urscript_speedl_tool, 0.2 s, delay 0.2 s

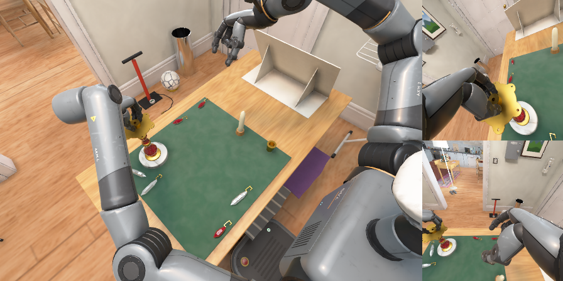R 24 342 503, -41 88 -26, -41 8 91, 33, tips 17 13 123, 27 80 125, 6 44 75, -13 40 67. L -268 514 403, 2 100 1, -17 1 -98, 22, tips 17 -25 124, 25 -64 125, 6 -63 124, -13 -42 57. Camera 762, -3 84 54, 100 3 0

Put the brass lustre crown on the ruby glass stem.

speedl(in_tool([0.000, 0.000, 0.000, 0.00, 0.00, 0.00]), a=5) # right
rq_move(168) # right
set_thumb([0.000, 0.000, 0.000]) # right
set_index([0.000, 0.000, 0.000]) # right
set_middle([0.000, 0.000, 0.000]) # right
set_ring([0.000, 0.000, 0.000]) # right
speedl(in_tool([0.001, 0.001, 0.001, 0.00, 0.00, 0.00]), a=5) # left
rq_move(235) # left
set_thumb([0.000, 0.000, 0.000]) # left
set_index([0.000, 0.000, 0.000]) # left
set_middle([0.000, 0.000, 0.000]) # left
set_ring([0.000, 0.000, 0.000]) # left
